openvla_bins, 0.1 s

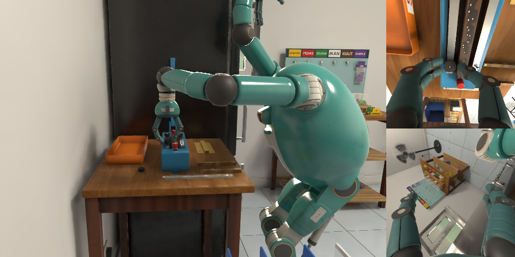R 365 -551 1389, 51 60 61, -72 69 -7, 126, tips 0 -75 146, 12 74 147, -12 74 147. L -97 40 1121, -1 98 21, 99 -2 11, 27, tips 0 23 146, 12 -22 146, -12 -22 146. Base. Camera 381, 1 -98 -21

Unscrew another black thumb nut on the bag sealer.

128 128 128 128 128 128 255 128 128 128 128 128 128 128 128 128 128 128 128 128 172 138 45 128 125 128 128 131 128 128 130 128 128 128 128
